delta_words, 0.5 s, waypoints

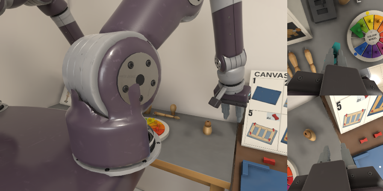R 302 249 555, 30 90 31, 73 -1 -68, 31. L -178 242 799, 30 93 22, 57 1 -82, 12. Base. Camera 383, -1 29 96, 100 2 0

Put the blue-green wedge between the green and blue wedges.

R right 0 tipaway 0 L right 77 down 32 near 39 cw 35 tipleft 1 close 12 B500500500
